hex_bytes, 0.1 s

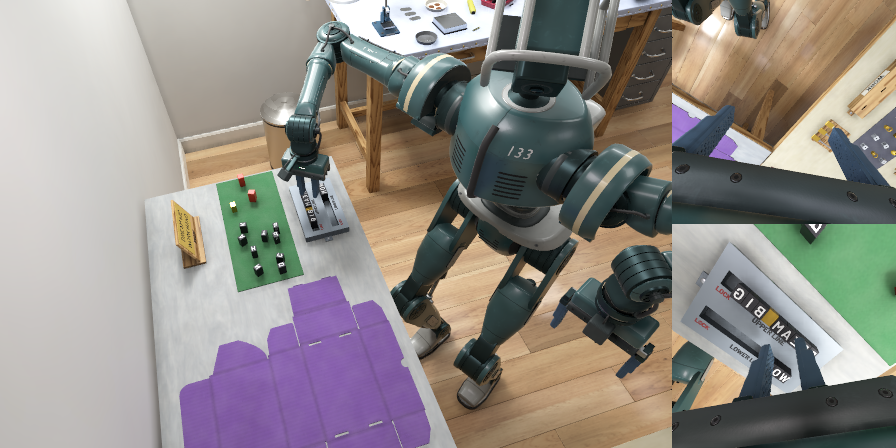R -110 970 920, 0 100 0, -95 0 31, 26. L 387 790 383, 0 100 0, 66 0 -75, 110. Base. Camera 1031, -3 77 64, 100 4 0

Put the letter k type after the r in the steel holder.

88085C8018027FCA09C3A800800800800800800000800800800
